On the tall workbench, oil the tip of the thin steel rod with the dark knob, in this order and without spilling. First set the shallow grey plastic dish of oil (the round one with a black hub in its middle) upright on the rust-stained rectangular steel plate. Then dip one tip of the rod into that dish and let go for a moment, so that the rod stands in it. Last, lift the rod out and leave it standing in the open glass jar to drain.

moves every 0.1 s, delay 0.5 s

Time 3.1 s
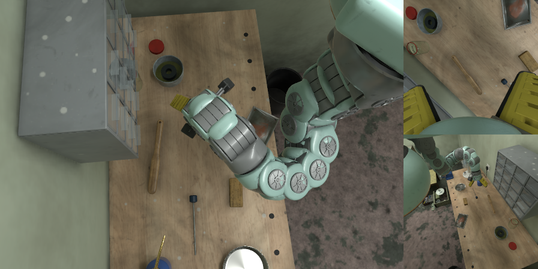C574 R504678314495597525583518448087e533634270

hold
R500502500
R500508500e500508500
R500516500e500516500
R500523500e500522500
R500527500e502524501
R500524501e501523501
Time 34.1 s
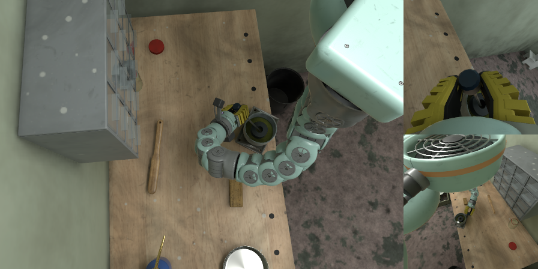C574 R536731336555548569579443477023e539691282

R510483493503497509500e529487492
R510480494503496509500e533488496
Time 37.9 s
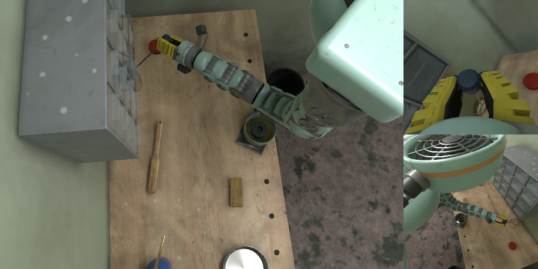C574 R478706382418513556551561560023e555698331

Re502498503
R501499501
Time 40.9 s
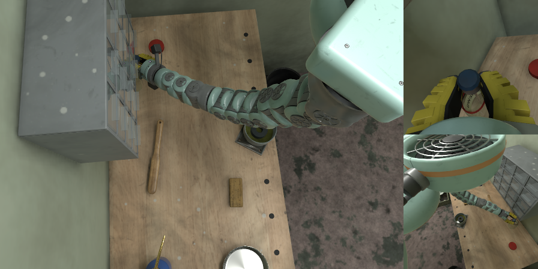C574 R451729376427536558568536564023e523695328

R501500499500500500528
R507502492
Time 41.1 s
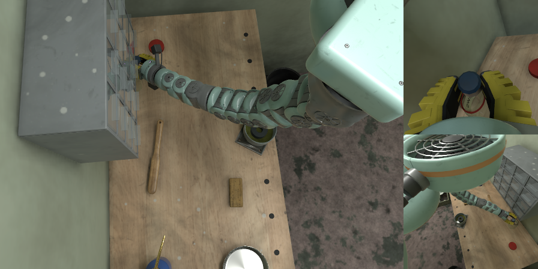C574 R451729376427536558568536564031e523695328

R514503484500499499500
R520502477
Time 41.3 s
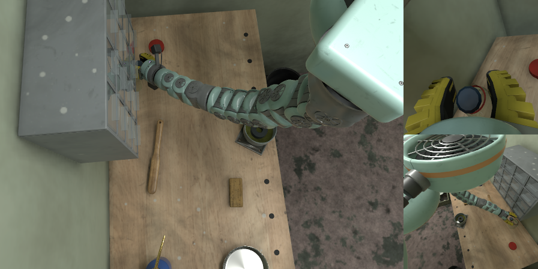C574 R451729376427536558568537564052e523695328

R522498477500500500519
R527497478
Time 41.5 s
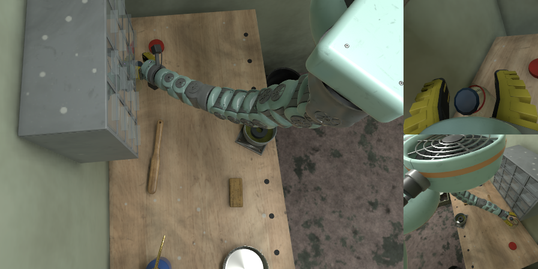C574 R451729376427536558568536564059e523695328

R530495479
R532493481
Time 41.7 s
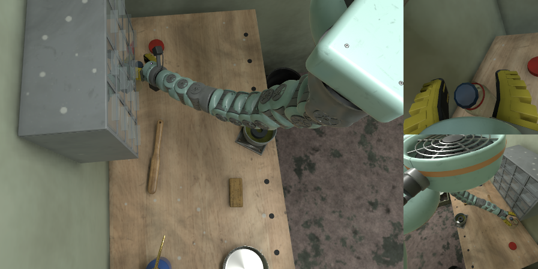C574 R454730373427536557568536564068e526697325

R532492484
R527492487500499501500e530502489
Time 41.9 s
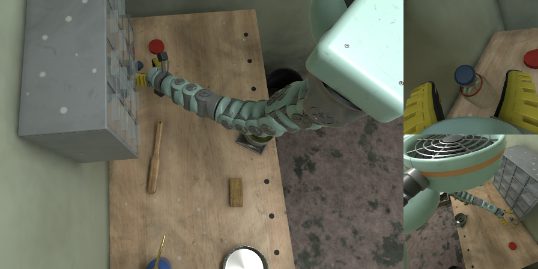C574 R457729369427536558568536564079e528698321

R520495490e521501491
R510497496
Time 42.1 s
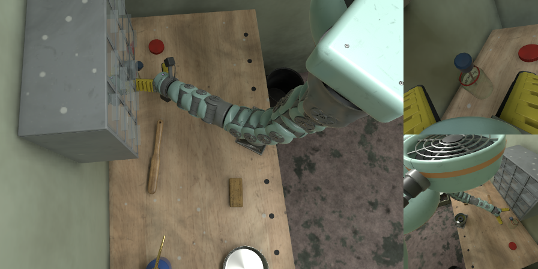C574 R463729365427536558568536563087e534700316

R503498499
hold
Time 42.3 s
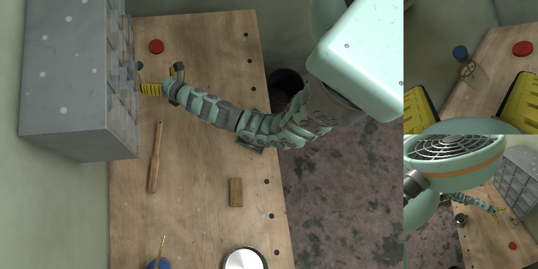C574 R470727361427536558568536564087e542701313

hold
hold
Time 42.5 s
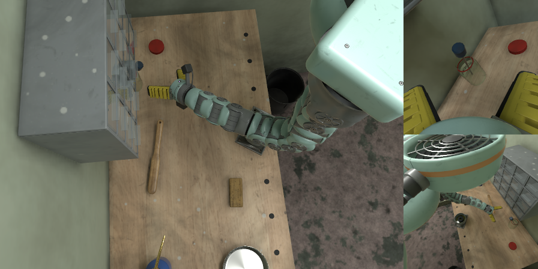C574 R477726358426536557568537564087e551702310

hold
hold
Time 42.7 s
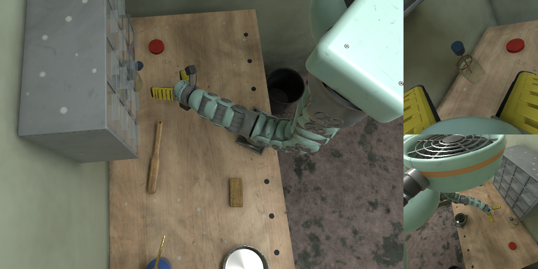C574 R477725358426536557568537564087e552702310

hold
hold
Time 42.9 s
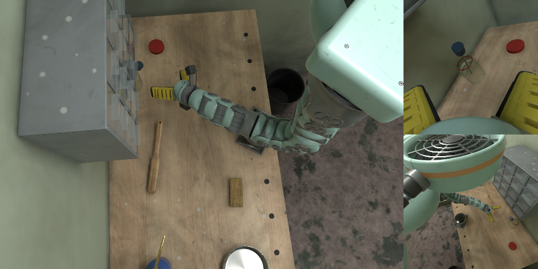C574 R477725358426536557568537564087e552702310

hold
hold
